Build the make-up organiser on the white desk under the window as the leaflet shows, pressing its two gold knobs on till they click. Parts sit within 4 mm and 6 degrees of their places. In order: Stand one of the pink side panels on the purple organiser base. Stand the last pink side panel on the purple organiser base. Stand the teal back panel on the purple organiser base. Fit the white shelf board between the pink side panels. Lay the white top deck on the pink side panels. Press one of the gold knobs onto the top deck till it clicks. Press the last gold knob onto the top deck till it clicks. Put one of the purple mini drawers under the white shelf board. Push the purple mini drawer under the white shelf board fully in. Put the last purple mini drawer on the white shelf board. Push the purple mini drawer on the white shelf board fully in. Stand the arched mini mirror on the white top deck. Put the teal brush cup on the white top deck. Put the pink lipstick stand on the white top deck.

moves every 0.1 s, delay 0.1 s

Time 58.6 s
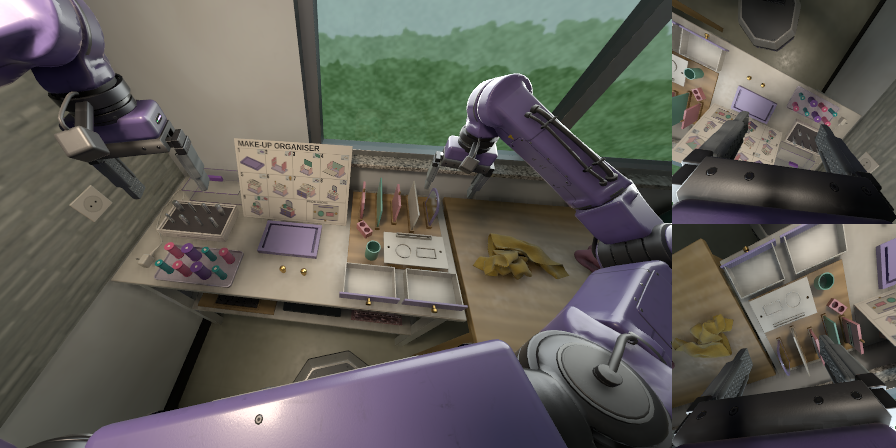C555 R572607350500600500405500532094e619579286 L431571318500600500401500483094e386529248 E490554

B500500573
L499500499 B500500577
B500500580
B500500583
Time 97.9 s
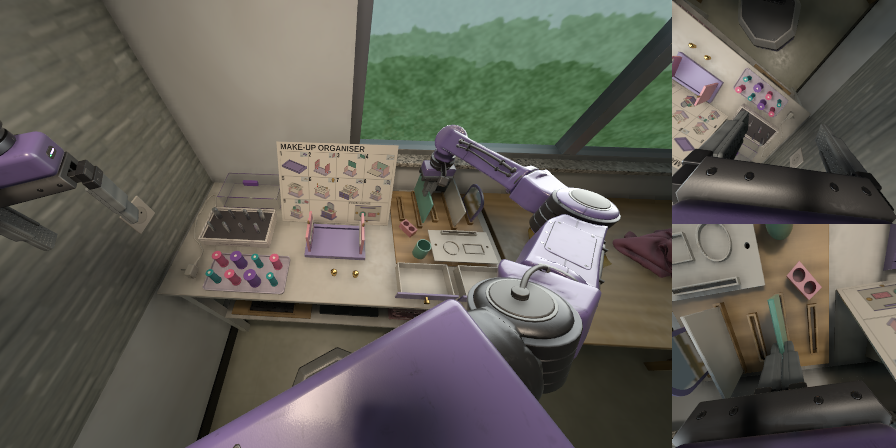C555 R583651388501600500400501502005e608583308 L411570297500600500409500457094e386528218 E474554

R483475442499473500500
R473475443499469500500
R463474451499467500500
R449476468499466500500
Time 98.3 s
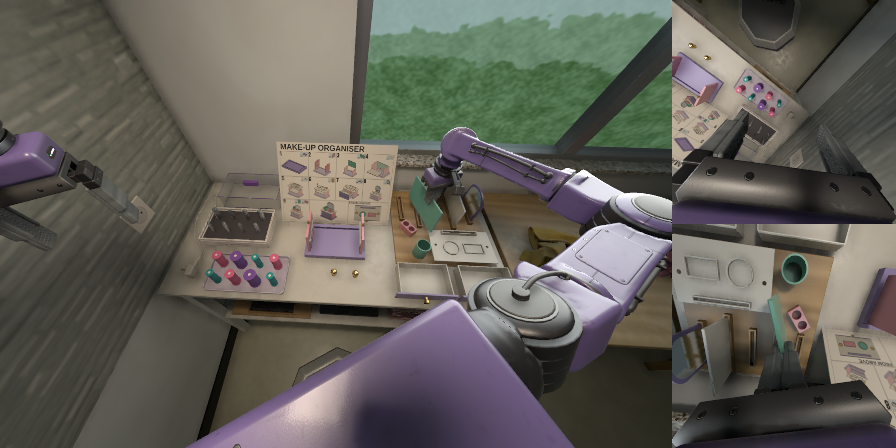C555 R577641369501600501404501471005e617574296 L411570297500600500409500457094e385528218 E474554

R439478484499466500500
R431481499499466500500
R429483508499468500500e467527545
R428485512499469500500e459529548
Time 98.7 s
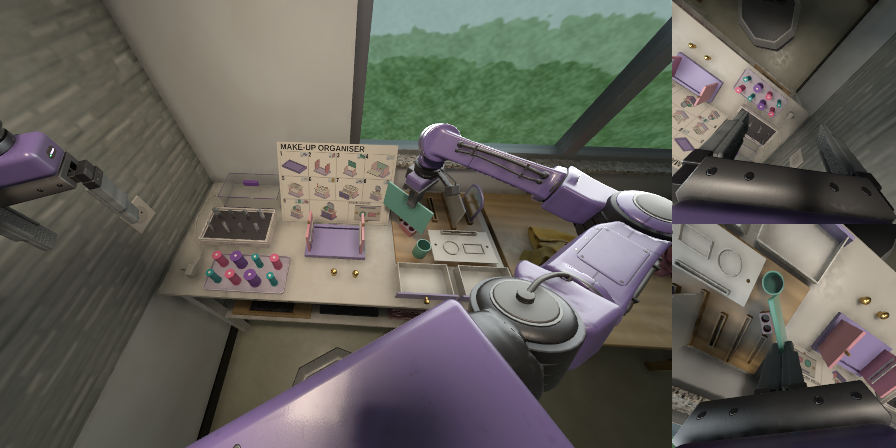C555 R556633361501600501425501434005e614576301 L411570297500600500409500457094e386528218 E474554

R428487512500469500500e452528546
R427488512501469501500e446522543
R429489512501470501500e445517537
R435492511501472501500e446512531
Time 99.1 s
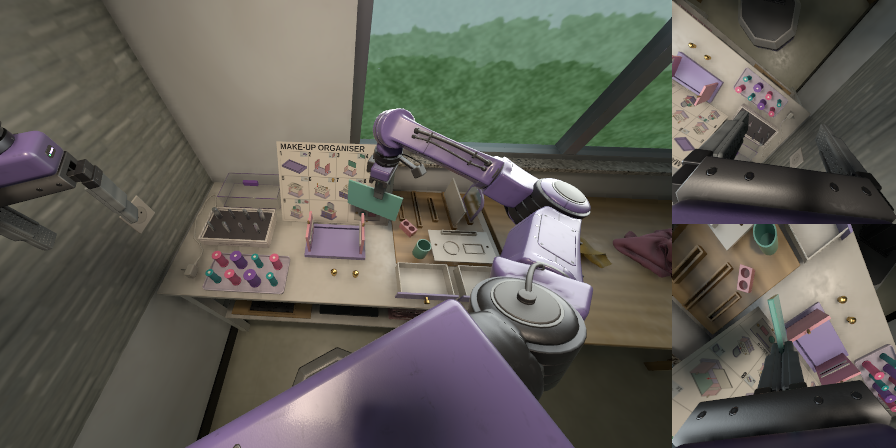C555 R530628366501600500457500410005e597586318 L411570297500600500409500457094e386528218 E474554

R444495509501476500500e450509524
R458503507501482500500
R471511505500488500500
R486516503500493501500
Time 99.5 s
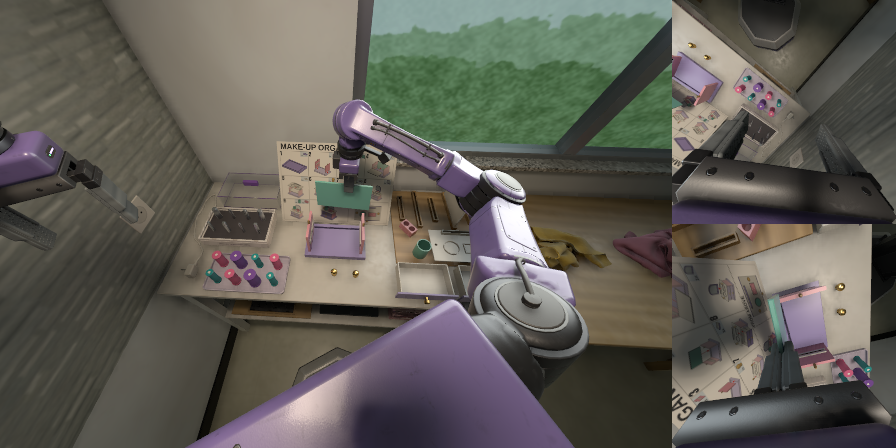C555 R509626370501600501487501401005e579589328 L411570297500600500409500457094e386528218 E474554

R495515501
R500510500
R501505500
hold
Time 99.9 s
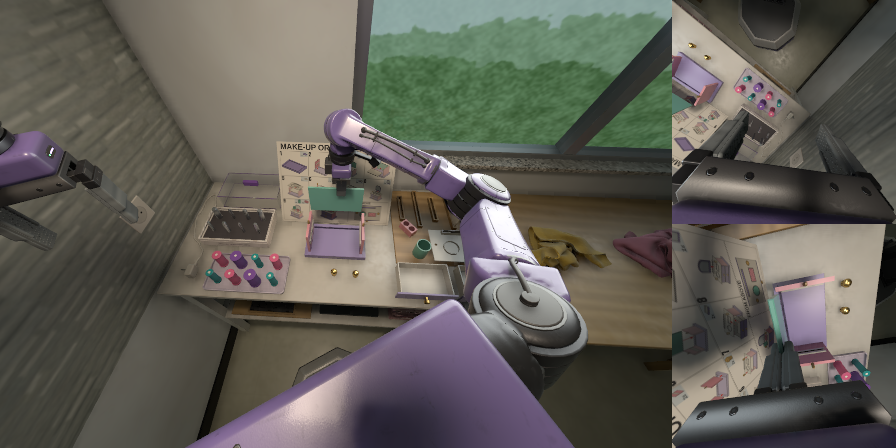C555 R505631371500600501493501400005e576592328 L411570297500600500409500458094e386528218 E474554

R500501500
hold
hold
hold
R501503500
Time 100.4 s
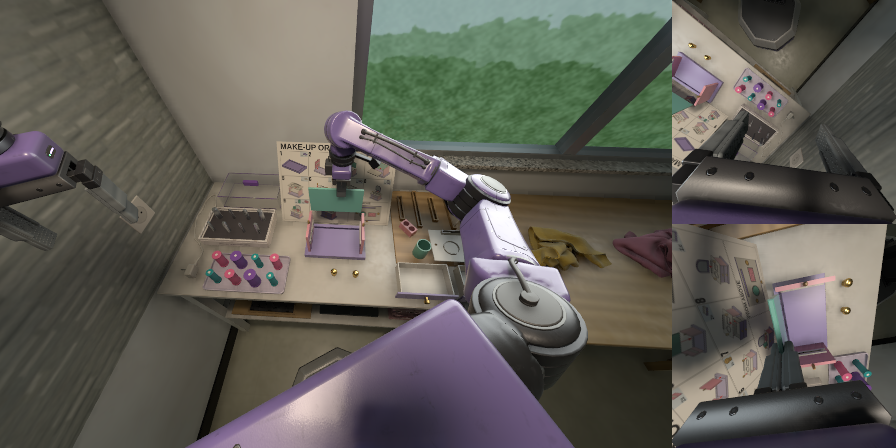C555 R505632371500600501493501400005e576593328 L411570297500600500409500457094e386528218 E474554

R502506500
R502509500
R502511500e500508498
R501516499e500511497
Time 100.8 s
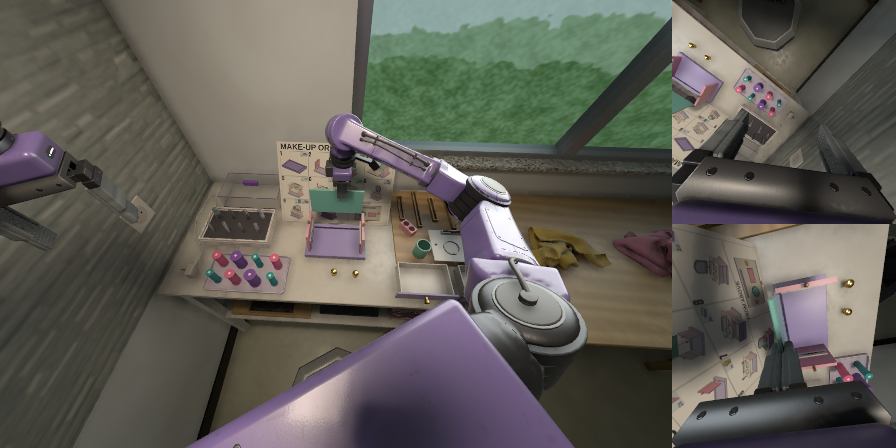C555 R505634371500600501493501400005e577593328 L411570297500600500409500457094e386528218 E474554

R500522499e499511497
R500529500e499513496
R500535500e498516495
R500538500e499517494
